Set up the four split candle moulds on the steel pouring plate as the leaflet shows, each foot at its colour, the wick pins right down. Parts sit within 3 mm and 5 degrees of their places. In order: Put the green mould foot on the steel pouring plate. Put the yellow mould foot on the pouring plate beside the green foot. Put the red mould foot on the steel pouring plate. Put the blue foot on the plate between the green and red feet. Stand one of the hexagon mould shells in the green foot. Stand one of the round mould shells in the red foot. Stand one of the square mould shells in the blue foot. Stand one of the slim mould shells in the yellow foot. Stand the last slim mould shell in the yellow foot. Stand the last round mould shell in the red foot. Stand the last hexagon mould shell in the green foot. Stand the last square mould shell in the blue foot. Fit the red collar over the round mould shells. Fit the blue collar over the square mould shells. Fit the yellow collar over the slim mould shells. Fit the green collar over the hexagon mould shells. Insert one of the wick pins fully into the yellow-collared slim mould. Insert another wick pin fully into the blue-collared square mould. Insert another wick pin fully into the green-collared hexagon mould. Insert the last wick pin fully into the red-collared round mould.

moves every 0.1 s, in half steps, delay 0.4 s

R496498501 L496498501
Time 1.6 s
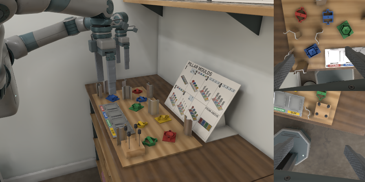C524 R471579434500600500541500409128e425500363 L478602569500600500541500409128e400547602

hold
L496498503 B500499500
L495498505
R498498500 L493498505 B501497500
L491498508 B501496500
L493500507 B501496500
L492498510 B501496500
L488498512 B501494500
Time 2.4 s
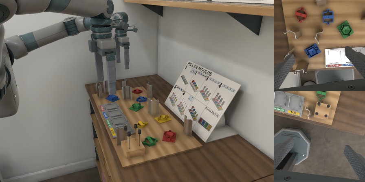C524 R471579434500600500541500409128e426500362 L478602570500600500541500409128e400547602

L486498515 B501493500
L486498513 B502493500
L486498515 B502492500
L485500519 B502491500
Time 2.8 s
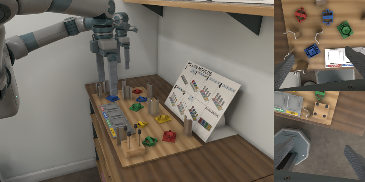C524 R472579432500600500541500409128e427500360 L478602569500600500541500409128e400547601

L483500519 B502491500
L481498520 B502490500
L482498522 B502489500
L482498524 B502489500
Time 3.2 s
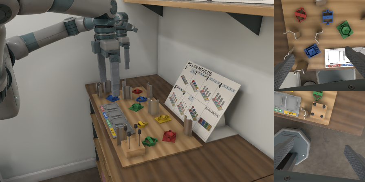C524 R475579429500600500541500409128e429500358 L478602569500600500541500409128e400547601

L482498524 B502488500
L478498526 B503487500
L478498526 B503487500
L479498528 B503487500
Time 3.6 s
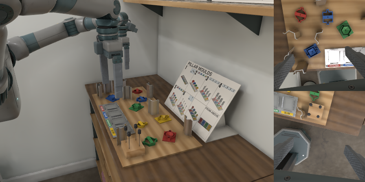C524 R477579425500600500541500409128e432500354 L478602569500600500541500409128e400548600

L477498529 B503486500
L475498529e480496516 B503485500
L475498529 B503485500
L477498529 B503485500
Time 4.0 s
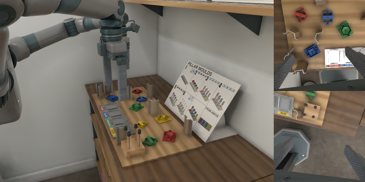C524 R481579420500600500541500409128e435500349 L478602569500600500541500409128e399548599

L475498533 B503485500
L475498533 B503484500
L474498533 B504484500
L474498533 B504483500
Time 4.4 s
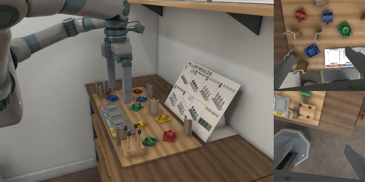C524 R485579414500600500541500409128e439500344 L478602569500600500541500409128e399548597

L474498533 B503483500
L474498533 B503483500
L471496532 B504484500
L472498536 B504483500
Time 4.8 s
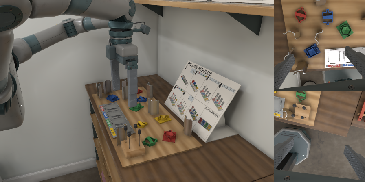C524 R490579409500600500541500409128e444500338 L479602569500600500541500409128e398549595

L474500535 B503483500
L474500533 B503483500
L473498531 B504483500
L472498534 B504483500
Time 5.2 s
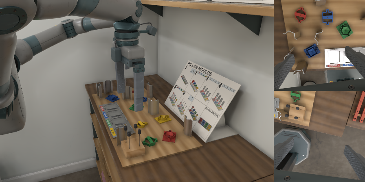C524 R494579402500600500541500409128e448500332 L478602569500600500541500409128e398549592

L474498533e476500513 B503484500
L474498533e474500513 B503484500
L474496533e475498511 B504484500
L473498531 B504484500
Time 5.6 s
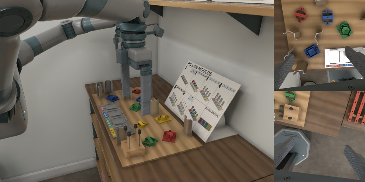C524 R498579396500600500541500409128e452500325 L479602569500600500541500409128e397550589

L475498531 B503484500
L475498531 B503484500
L475498531 B503485500
L477498529 B503486500
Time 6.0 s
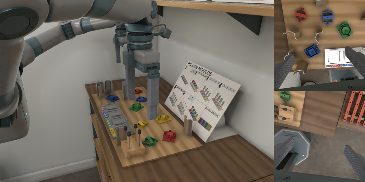C524 R503579390500600500541500409128e457500320 L478602569500600500541500409128e396550585

L477500529 B503486500
L479498528 B503486500
L478498526 B503487501
L480498524 B503487500
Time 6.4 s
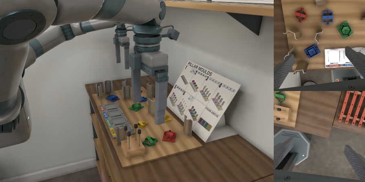C524 R506579385500600500541500409128e461500314 L478602569500600500541500409128e396551582

L480498524 B502488500
L482498522 B502489500
L482498522 B502489500
L482498522 B502489500
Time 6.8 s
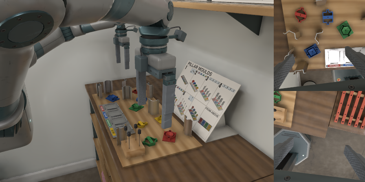C524 R510579381500600500541500409128e464500309 L478602569500600500541500409128e395552579

L483500519 B502490500
L485498517 B502491500
L485498517 B502492500
L486498515 B502493500
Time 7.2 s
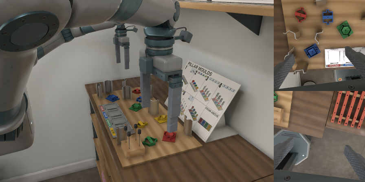C524 R513579376500600500541500409128e467500305 L478602569500600500541500409128e395553576

L488498512 B501494500
L490498510 B501494500
L490498510 B501495500
L491498508e496496501 B501496500
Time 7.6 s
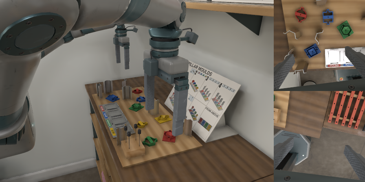C524 R515579374500600500541500409128e469500302 L478602570500600500541500409128e395553574

L493498507e500496500 B501496500
L493498505e500496500
B500498500
hold
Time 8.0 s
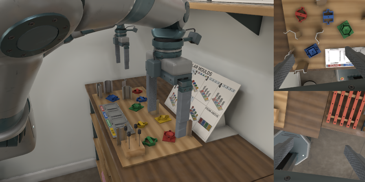C524 R516579372500600500541500409128e471500300 L478602570500600500541500409128e395553572

L496498501
hold
hold
hold
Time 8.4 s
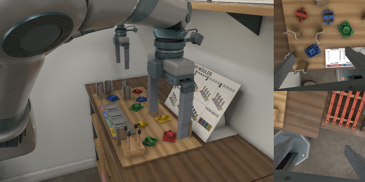C524 R516579371500600500541500409128e471500300 L478602570500600500541500409128e394553571

hold
L512518477500492500460
L525540457500482500460
L540564438500472500460
L548576428500468500476
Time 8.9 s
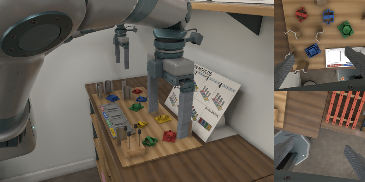C524 R516579371500600500541500409128e471500300 L478602570500600500541500409128e394553571

L551586422500466500500
L551588422500466498500e562528481
L549592424500468498500e561530479
L546596429500470498500e555540480
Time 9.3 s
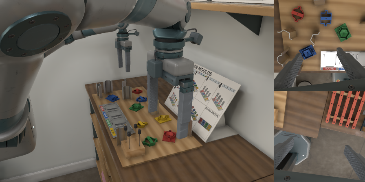C524 R516579371500600500541500409128e471500300 L484612561499600500554500416064e400556570

L538602440500474498500e553548480
L528608454500480498500
L515598473500488498500
L506578487
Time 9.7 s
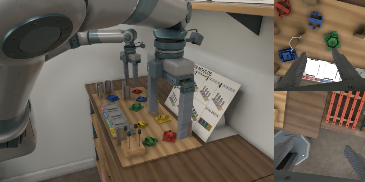C524 R516579371500600500541500409128e471500300 L493629547499600500570501429064e411562567

L499544496
L498518498
L498502500
hold
